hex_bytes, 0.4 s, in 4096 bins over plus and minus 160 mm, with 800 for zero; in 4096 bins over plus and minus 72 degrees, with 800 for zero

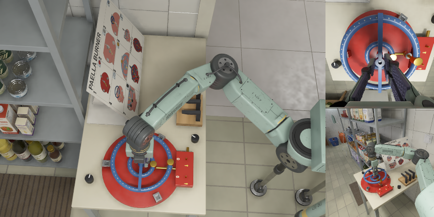R -43 1220 407, 0 100 0, 100 0 -4, 22. Camera 1323, 2 90 44, 100 -3 0

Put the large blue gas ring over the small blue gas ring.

7FF7FF907800800800FFF
